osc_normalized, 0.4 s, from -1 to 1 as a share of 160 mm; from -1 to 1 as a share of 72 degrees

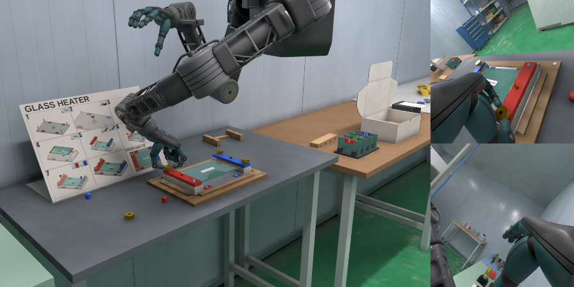R 420 42 449, 46 54 -70, 44 54 71, 96, tips 15 -12 123, 21 106 124, 4 106 125, -13 107 122. L 379 52 51, 0 0 -100, 99 -10 -1, 15, tips 19 -26 107, 17 -67 109, 7 -45 63, -10 -43 56. Base. Camera 528 1296 546, -22 -92 -31, -97 23 0

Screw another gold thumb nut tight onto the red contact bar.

[0.000, 0.000, 0.000, 0.000, 0.000, 0.000, -1.00, 0.000, 0.000, 0.000, 0.000, 0.000, 0.000, 0.000, 0.000, 0.000, 0.000, 0.000, 0.000, 0.017, -0.001, -0.001, 0.002, -0.009, 0.672, 0.71, -0.007, -0.006, -0.002, 0.001, -0.003, -0.006, 0.000, 0.006, 0.052, 0.000, 0.013, 0.052, 0.000, 0.000, 0.000]
